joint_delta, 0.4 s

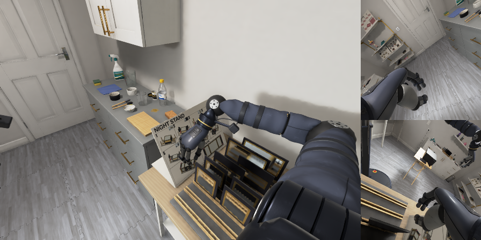R joints -7 81 5 107 115 -75 -70, 390 -380 213, 1 0 -100, 16 99 0, 16, tips 15 31 124, 24 63 125, 6 62 125, -10 40 66, -21 39 59. L joints 95 26 -91 77 59 -71 62, 700 126 310, 6 2 -100, -99 -10 -6, 17, tips 15 -31 125, 24 -63 126, 6 -63 126, -10 -40 66, -22 -39 59. Torso joints 760. Base. Head -43 35. Camera 113 -60 689, 60 -56 -57, -68 -73 0

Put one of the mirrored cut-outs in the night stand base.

R367409690485455360418502t499498501i500500501m500501500r500500501l500500501 L499500499499499501500499i500500500m500500500r500500500l500500500 T501 B500500500
